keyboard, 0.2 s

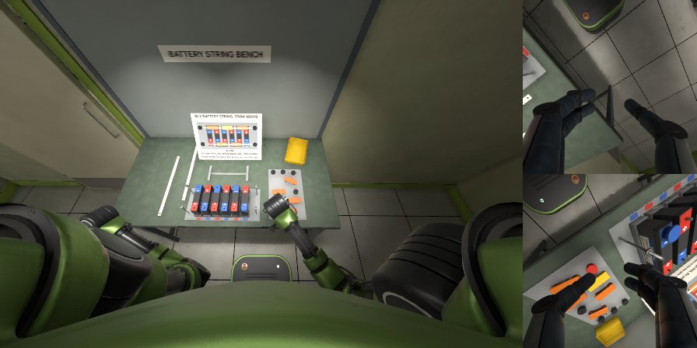R 56 834 263, -27 90 33, -85 -38 36, 39, tips 0 -29 145, 12 28 146, -12 28 147. L -560 782 98, 0 100 0, -64 1 -77, 40, tips 0 29 146, 12 -28 147, -12 -28 147. Base. Head 0 60. Camera 1834, 0 87 50, 100 0 0

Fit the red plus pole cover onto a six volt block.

R> d16 f13 w16 k6 q16 l11
